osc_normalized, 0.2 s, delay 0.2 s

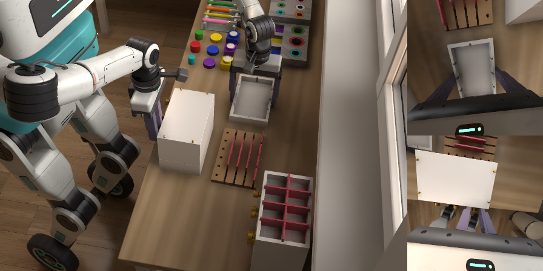R 392 -42 114, 5 2 -100, 24 -97 0, 24. L 539 264 17, 0 0 -100, -97 -24 0, 110. Base. Camera 871 -745 1090, -28 58 -76, 90 44 0

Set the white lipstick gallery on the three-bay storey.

[-0.062, -0.020, 0.011, 0.000, 0.000, 0.000, 0.62, 0.001, -0.005, 0.112, 0.000, 0.000, 0.000, -0.56, 0.000, 0.000, 0.000]
